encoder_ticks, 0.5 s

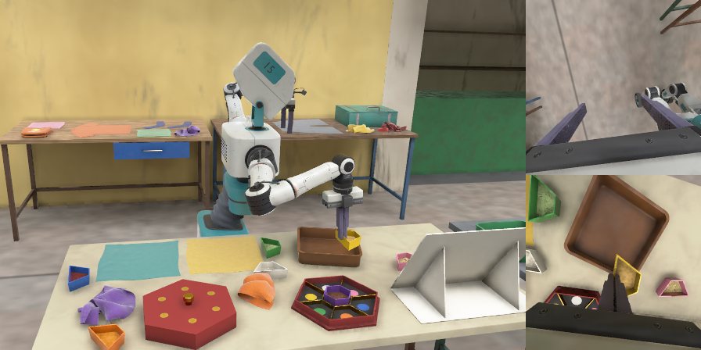R joints 109 108 -89 119 -86 104 -82, 279 -501 923, 8 1 -100, 99 6 8, 2. L joints 10 122 4 93 123 -102 5, 334 496 1085, 0 0 -100, 0 -100 0, 128. Torso joints 283. Base. Camera -330 -1913 1606, 21 93 -30, 98 -21 4
3283,3280,1032,3407,1064,3231,1115,2,2161,3432,2095,3107,3444,890,2103,128,283,0,0,2048

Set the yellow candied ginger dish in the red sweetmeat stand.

3104,3433,1175,3369,1088,3185,1059,1,2158,3435,2098,3102,3447,888,2101,128,280,0,0,2048
